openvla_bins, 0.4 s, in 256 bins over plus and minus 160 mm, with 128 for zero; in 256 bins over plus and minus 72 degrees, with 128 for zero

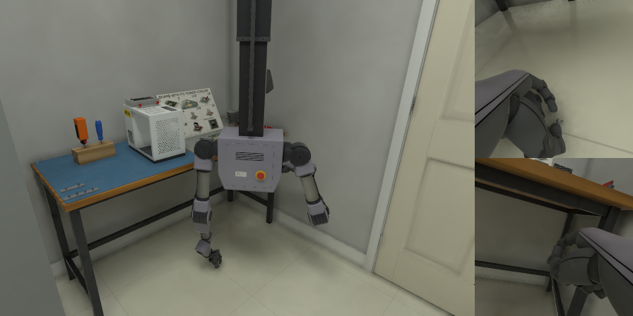R 253 104 1843, -58 65 49, -36 -75 56, 0, tips 33 78 95, 26 110 121, 5 40 64, -11 38 58, -27 36 55. L -117 684 1854, 29 94 18, -15 23 -96, 8, tips 16 -30 109, 22 -62 110, 5 -43 74, -11 -40 66, -27 -38 60. Base. Camera 1353, 1 -92 -38

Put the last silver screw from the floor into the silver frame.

128 128 128 128 128 128 0 128 128 128 128 128 128 128 128 128 128 128 128 128 128 128 129 133 130 128 128 128 21 128 128 128 128 128 128 128 128 128 128 128 128 128 128 128 128 128 128
